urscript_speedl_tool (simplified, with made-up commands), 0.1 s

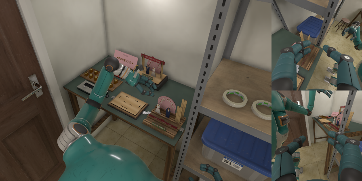R 259 839 419, -66 9 75, 75 -3 66, 60, tips 0 -39 145, 12 38 146, -12 38 146. L 80 677 762, 82 53 -21, -17 -11 -98, 33, tips 0 26 145, 12 -24 147, -12 -24 147. Base. Camera 951, 0 66 75, 100 0 0

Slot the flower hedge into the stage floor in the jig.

right: speedl(in_tool([0.000, 0.000, 0.000, 0.00, 0.00, 0.00]), a=5)
right: rq_move(133)
right: set_thumb([0.000, 0.000, 0.000])
right: set_index([0.000, 0.000, 0.000])
right: set_middle([0.000, 0.000, 0.000])
left: speedl(in_tool([-0.062, -0.004, 0.056, -0.05, -0.30, 0.18]), a=5)
left: rq_move(192)
left: set_thumb([0.000, -0.009, 0.000])
left: set_index([0.000, 0.024, -0.001])
left: set_middle([0.000, 0.024, -0.001])
set_base([0.000, 0.000, 0.00])
